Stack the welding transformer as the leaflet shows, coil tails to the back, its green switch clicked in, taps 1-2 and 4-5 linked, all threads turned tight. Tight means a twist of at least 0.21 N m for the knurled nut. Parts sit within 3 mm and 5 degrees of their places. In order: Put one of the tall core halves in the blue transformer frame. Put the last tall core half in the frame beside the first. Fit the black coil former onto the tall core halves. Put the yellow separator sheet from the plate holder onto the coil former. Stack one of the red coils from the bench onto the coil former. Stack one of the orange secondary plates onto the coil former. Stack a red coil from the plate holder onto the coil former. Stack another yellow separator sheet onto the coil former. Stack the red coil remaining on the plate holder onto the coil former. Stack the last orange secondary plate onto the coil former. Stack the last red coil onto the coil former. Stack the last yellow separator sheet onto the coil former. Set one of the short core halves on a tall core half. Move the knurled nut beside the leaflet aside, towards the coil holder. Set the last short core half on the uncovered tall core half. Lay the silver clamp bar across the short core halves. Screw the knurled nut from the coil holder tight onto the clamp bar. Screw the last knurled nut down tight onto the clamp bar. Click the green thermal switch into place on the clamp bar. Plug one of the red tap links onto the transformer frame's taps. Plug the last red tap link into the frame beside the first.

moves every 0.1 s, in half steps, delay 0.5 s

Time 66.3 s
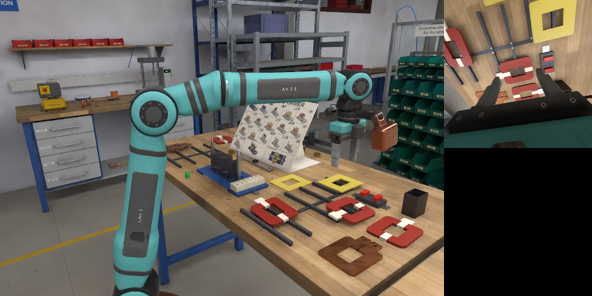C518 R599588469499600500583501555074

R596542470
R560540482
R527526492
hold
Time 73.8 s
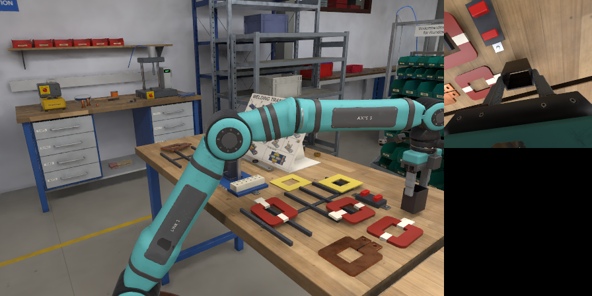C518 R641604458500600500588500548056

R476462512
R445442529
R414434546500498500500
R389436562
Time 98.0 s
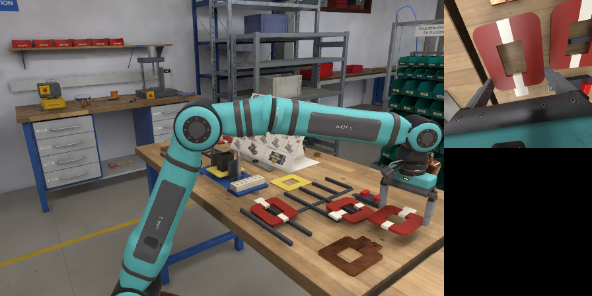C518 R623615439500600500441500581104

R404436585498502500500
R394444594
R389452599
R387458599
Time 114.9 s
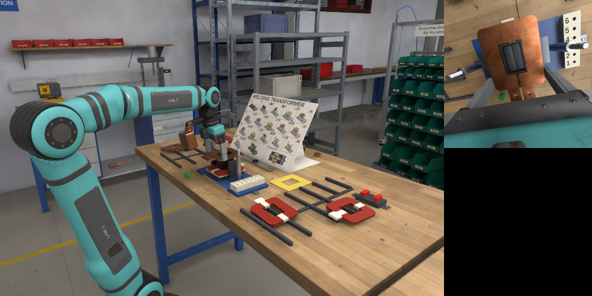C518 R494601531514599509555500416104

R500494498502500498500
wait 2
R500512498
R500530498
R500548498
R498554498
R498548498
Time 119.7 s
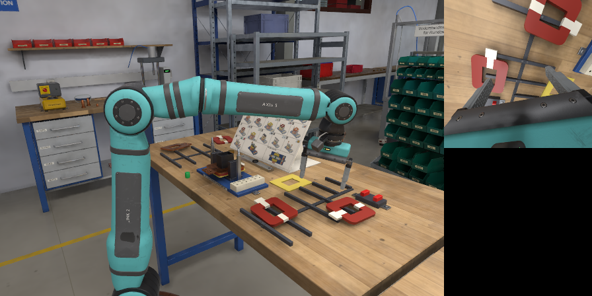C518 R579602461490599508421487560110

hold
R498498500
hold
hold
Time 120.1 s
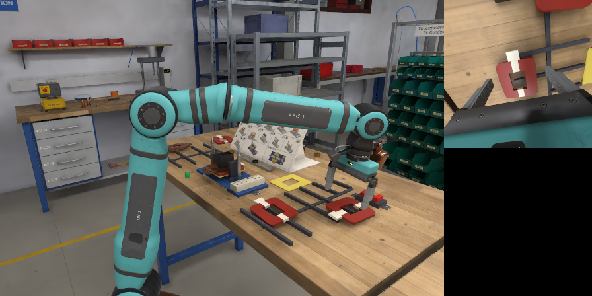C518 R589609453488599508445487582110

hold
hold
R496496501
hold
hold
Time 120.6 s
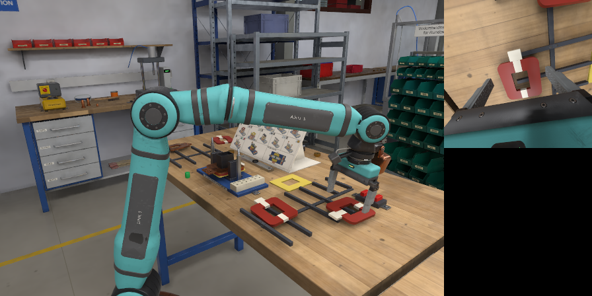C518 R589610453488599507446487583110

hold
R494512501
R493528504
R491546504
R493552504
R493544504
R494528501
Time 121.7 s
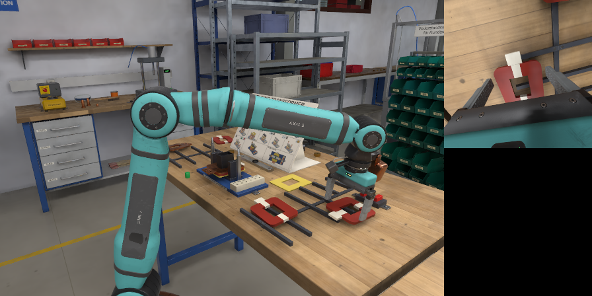C518 R588619454488599507446487583110

R496498499500500500460
R496498499500500500460
R496498499500500500490
R498494500500500500490
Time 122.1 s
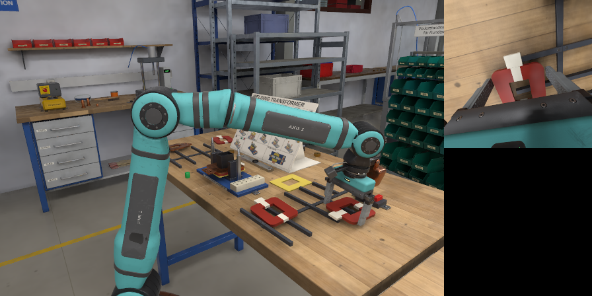C518 R588620454488599507446487583110

R498480500500500500490
R498462500
R498446498
R498442498
R498456498
R498474500
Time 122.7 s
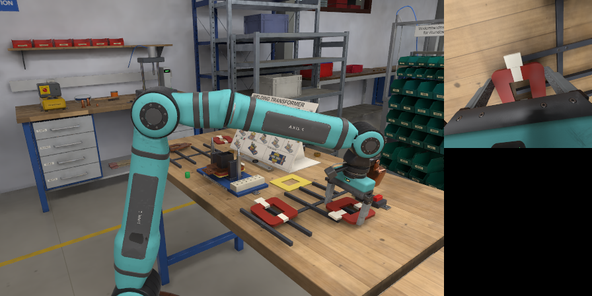C518 R588621454488599507446487583104

hold
hold
R495478503500498498500
R490462508502492498500
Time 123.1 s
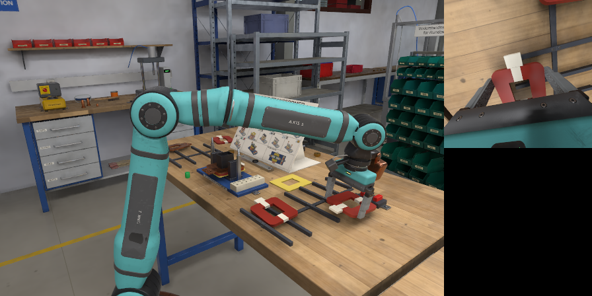C518 R588613454488599507446487583104

R473440527503474495500
R457430547505452493500
R437428567506432492500
R424434583508418490500
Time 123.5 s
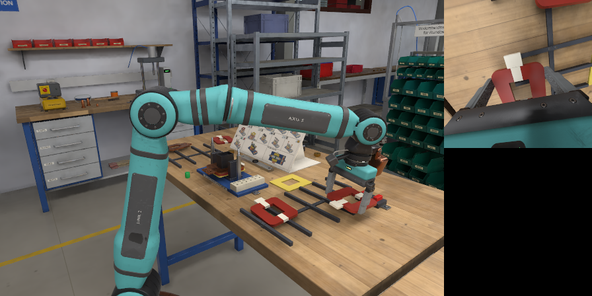C518 R588612454487599507446487583104

R419444588510412492500
R416452591508408490500
R416460591508408492500
R414464593508408492500
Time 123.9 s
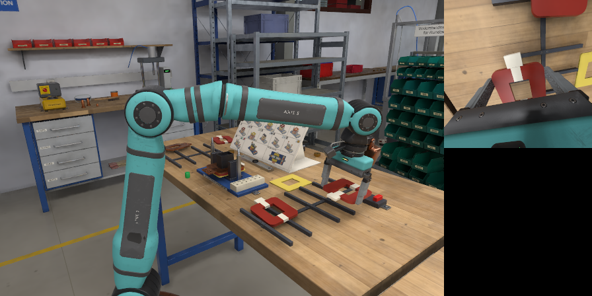C518 R584603459489599506431488572104

R416466593508408492500
R416470593506406492500
R416472593506406492500
R414472593505406493500
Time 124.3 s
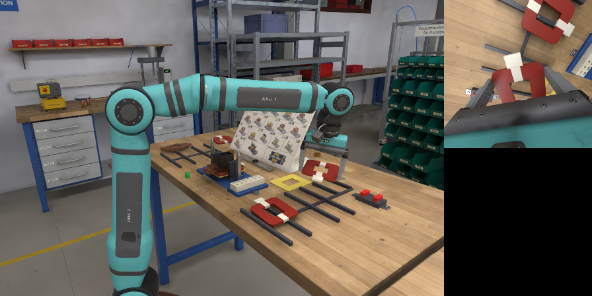C518 R570594474491599505404490527104

R414474593505408495500
R414474593505406495500
R416476593505406495500
R416476593503406495500
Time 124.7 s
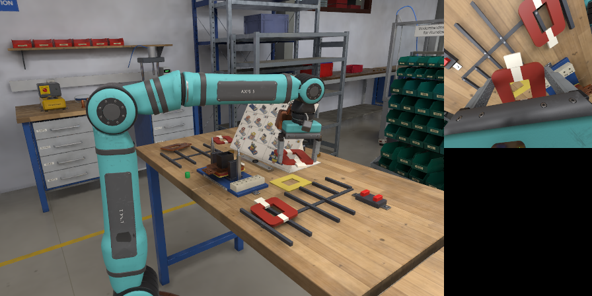C518 R556589489494600504404495472104

R414478593503406495500
R414482593501406496500
R414488591501406496500
R414494591501406496500
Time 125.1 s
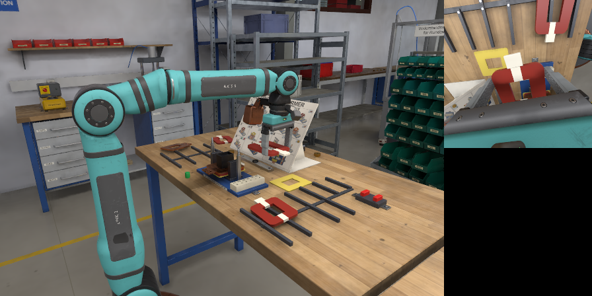C518 R542586505496600503433499426104

R415506595500404498500
R415522595500406498500
R429548577500422498500
R447566555500444498500
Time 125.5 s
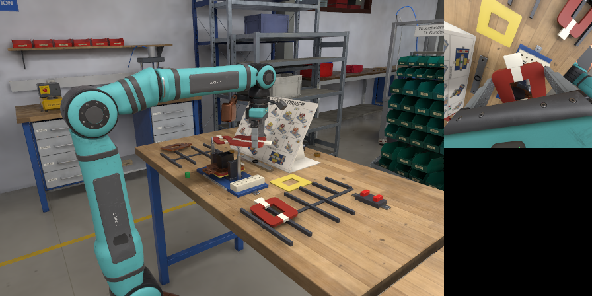C518 R528583520499600502483501401104

R470566529500468500500
R487552513
R497530503
hold
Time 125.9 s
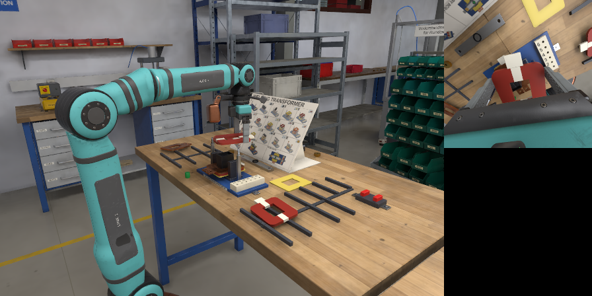C518 R514585536501600501538500407104

hold
hold
hold
R498496498498500502500
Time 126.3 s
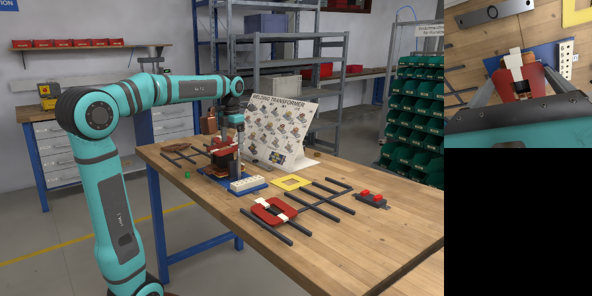C518 R509596542501600501555500416103

R498498498497500505500
R500502498494500508500
R500506500494498510500
R500508500494498510500
R500508498
R499508496497500503500
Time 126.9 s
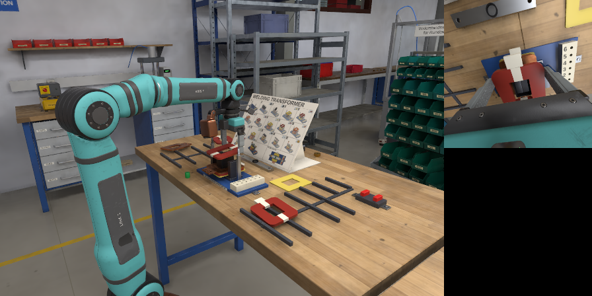C518 R509597542501600501555500416104

R497506497
R498502498
hold
hold
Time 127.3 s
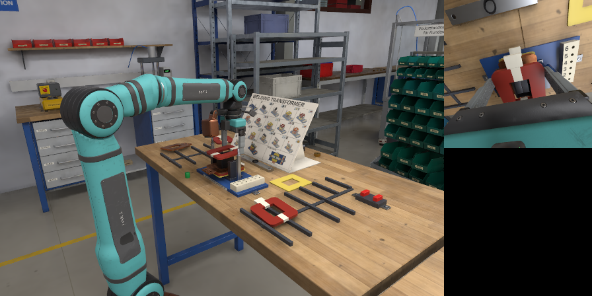C518 R509599542496600498556500417104

hold
hold
R500496498
hold
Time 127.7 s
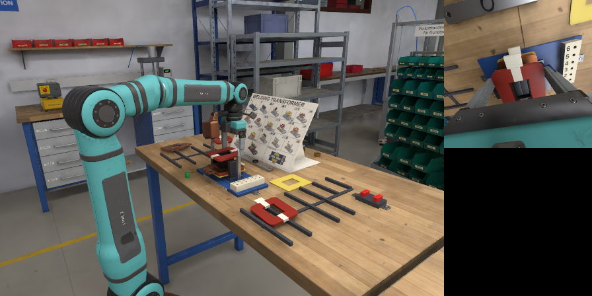C518 R509601542496600496555499417104

hold
R500510498
R500526498
R500544498
R498550498
R498544498
R498532498
hold
R498504498
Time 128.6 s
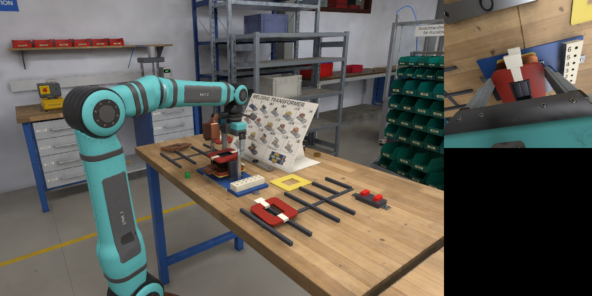C518 R509604542496600497555499417104

hold
hold
hold
R500500498502500500510
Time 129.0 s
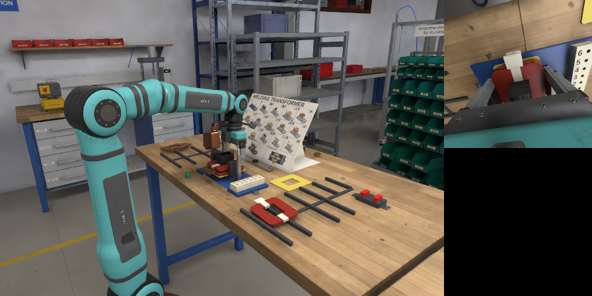C518 R509612542496600497555499417104

hold
hold
R498498498
R498488498
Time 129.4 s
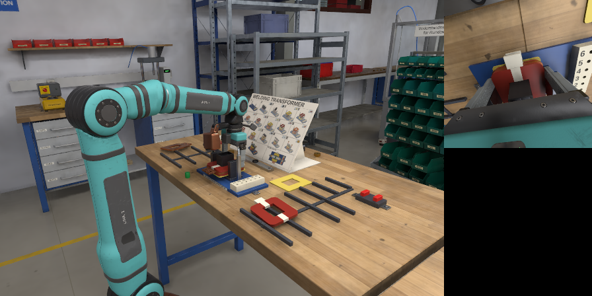C518 R509612542495600496556499417104

R498468498
R500436498500502498500
R502398498500506498500
R510376492500522498500
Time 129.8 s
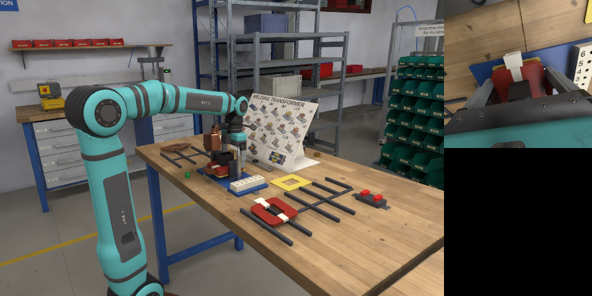C518 R509612542495600497556500417110

R525372482498550498500
R539394473497578497500
R548424467497598497500
R553454463497606495500
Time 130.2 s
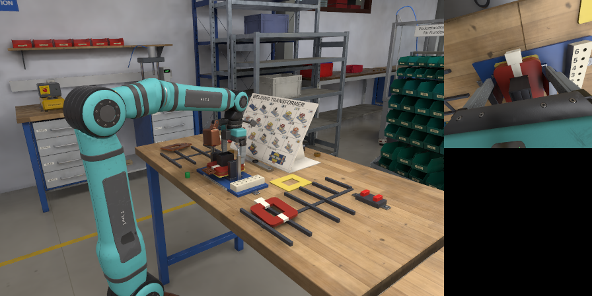C518 R509603541496600497555500416110

R553476461497608497500
R555490461497608495500
R553500461497610495500
R553506461499610494500
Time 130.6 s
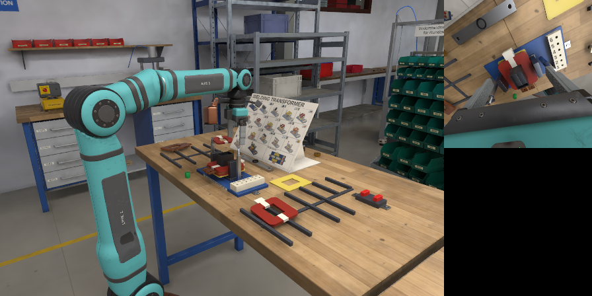C518 R515585538496600497520498402110

R553510461499608496500
R553514461499608496500
R553518463499608496500
R553522463499608496500
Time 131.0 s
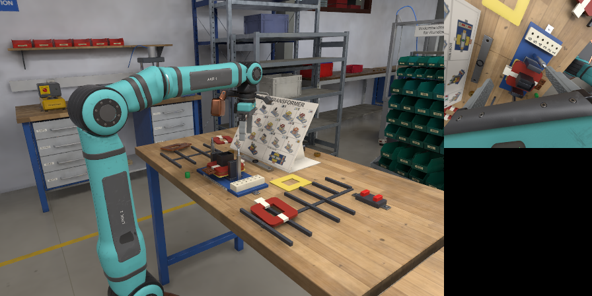C518 R524582532497600497457496410110

R553526461499608496500
R553530461499608496500
R551536462499608496500
R551544464499608496500
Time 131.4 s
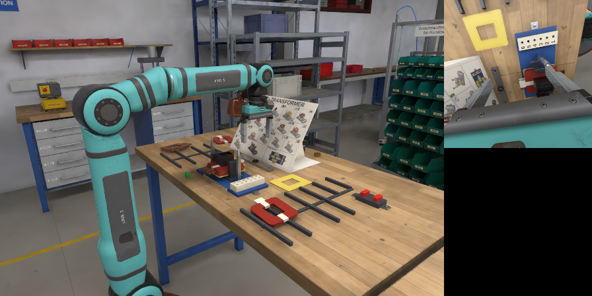C518 R534585526497600498411497454110

R551556464499608496500
R551574464499602496500
R546594467499592496500
R533598474500572498500
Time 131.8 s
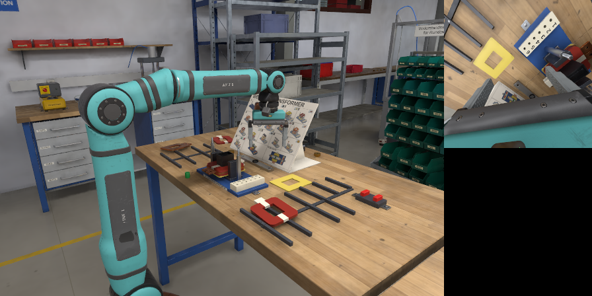C518 R543590519498600499401498517110

R517584484500544498500
R506556492500520498500
R500528498
hold
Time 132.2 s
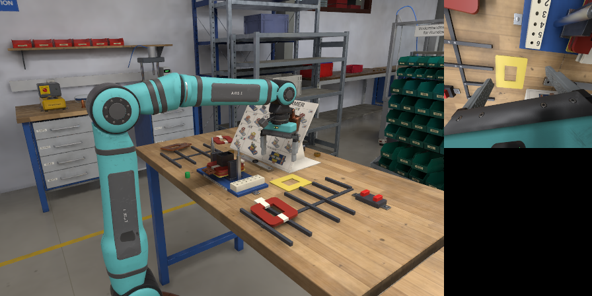C518 R552602513499600500429500571110

hold
hold
hold
hold
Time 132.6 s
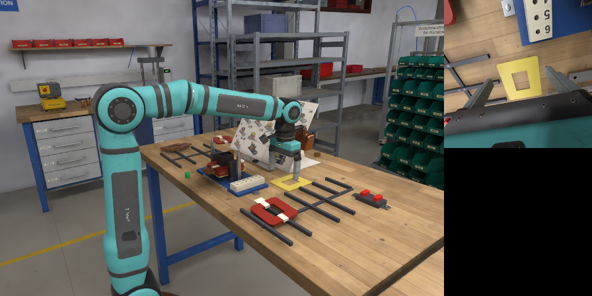C518 R555614511500600500445500583110

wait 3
R498510500
R498526500
R498542500
R498546500
R496540499
R498526498
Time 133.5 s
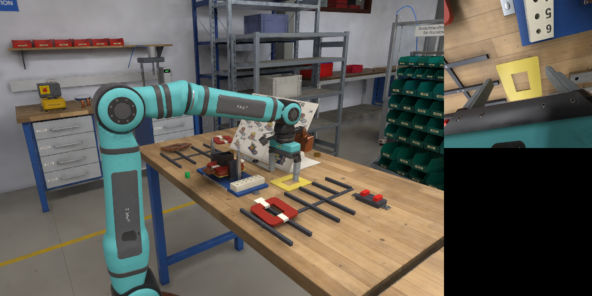C518 R555614512500600500445500583110

R498512498
hold
hold
R498498500500500500460
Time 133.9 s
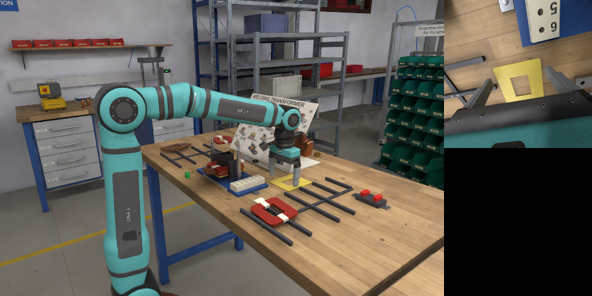C518 R555621512500600500445500583110

R498498500500500500460
R498498500500500500460
R498498500500500500490
R498494498500500500490
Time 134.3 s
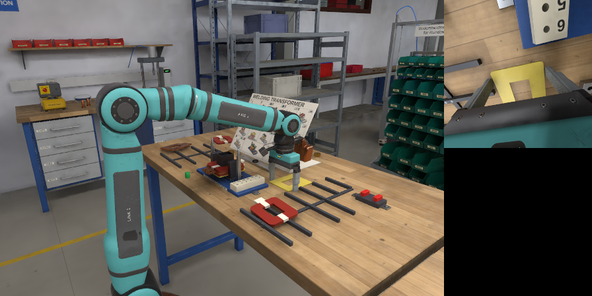C518 R555624512500600500445500583110

R498480498500500500490
R498462498
R498450500
R498448500
R498462500
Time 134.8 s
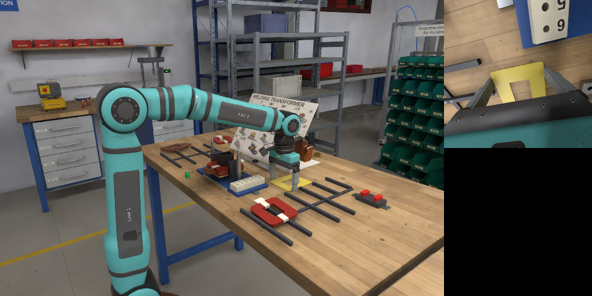C518 R555624512500600500445500583103

hold
hold
hold
hold
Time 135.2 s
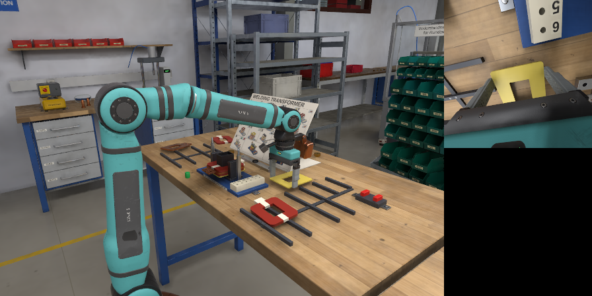C518 R555618512500600500445500583103

R496478499
R492456502
R479422505
R461402511
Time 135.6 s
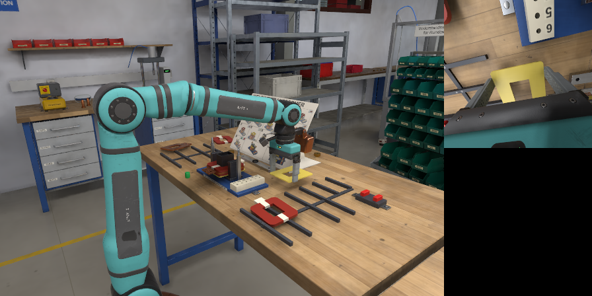C518 R555615512500600500445500583103

R436392518
R414396526
R395408534
R381422537
R374436541
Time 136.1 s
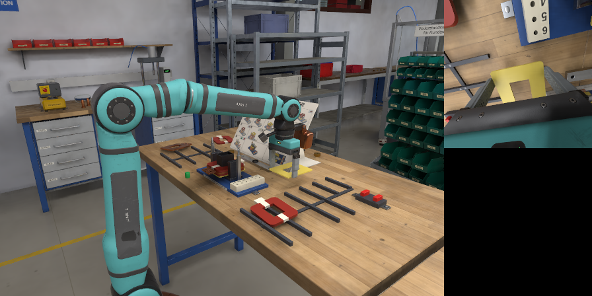C518 R553607512500600500444500583103

R368448540
R366460540
R364474541
R364498543
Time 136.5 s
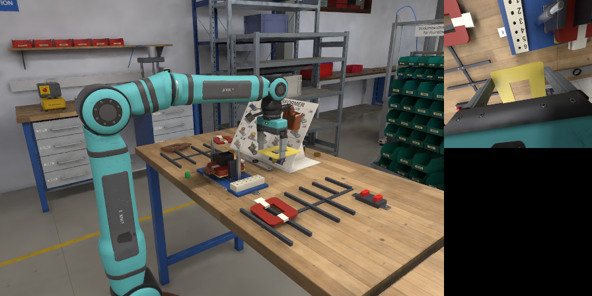C518 R539590517500600499445501583103

R371526539
R396560531
R427584521
R459584511
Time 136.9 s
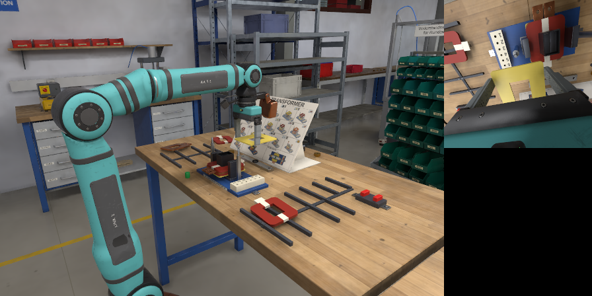C518 R517582524501600499444501583103

R482566504
R494536501
hold
hold
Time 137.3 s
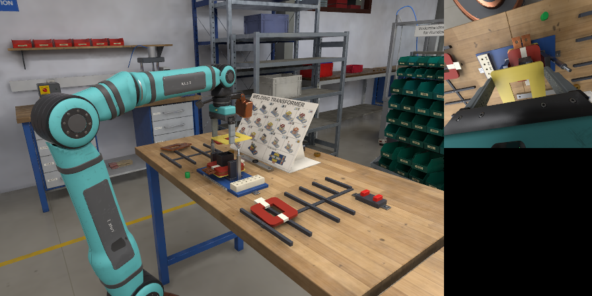C518 R497587530501600499444501583103

hold
hold
hold
R500498498
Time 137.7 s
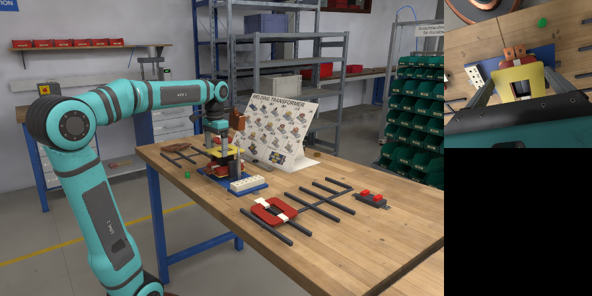C518 R493598531500600499445500583103

hold
hold
R499504496
R499510496
R500514498
R498514498
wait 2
R500498498
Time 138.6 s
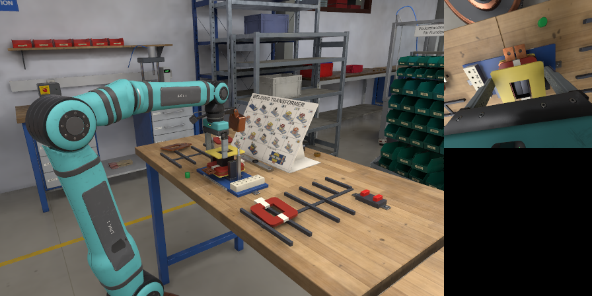C518 R494598531500600500445500583103

hold
hold
R500510500
R498524500
